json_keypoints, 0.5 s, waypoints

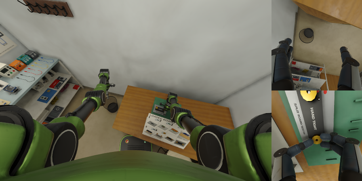R 458 -319 44, 0 -1 -100, 94 -35 0, 15, tips 0 -16 128, 12 16 131, -12 15 130. L 596 305 204, 0 0 -100, -100 0 0, 126, tips 0 75 145, 12 -74 147, -12 -74 147. Base. Camera 103 2 1062, 52 2 -86, 3 -100 0
{"right": {"points": [457.9, -318.1, 164.2, 441.6, -312.8, 44.2, 474.3, -325.1, 44.3], "thumb": [0.0, -16.3, 127.6], "index": [11.5, 16.3, 130.5], "middle": [-11.5, 15.2, 130.2]}, "left": {"points": [596.0, 304.7, 324.4, 522.6, 304.7, 204.6, 668.7, 304.7, 204.2], "thumb": [0.0, 75.2, 145.4], "index": [11.5, -74.1, 146.5], "middle": [-11.5, -74.1, 146.5]}, "base": [0.0, 0.0, 0.000]}

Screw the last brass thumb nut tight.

{"right": {"points": [457.4, -316.7, 162.3, 458.2, -300.7, 42.4, 457.9, -332.2, 42.3], "thumb": [0.0, -15.4, 128.0], "index": [11.5, 13.6, 128.6], "middle": [-11.5, 13.0, 129.2]}, "left": {"points": [596.1, 304.8, 324.4, 522.7, 304.8, 204.6, 668.8, 304.8, 204.2]}, "base": [-0.1, 0.1, 0.001]}
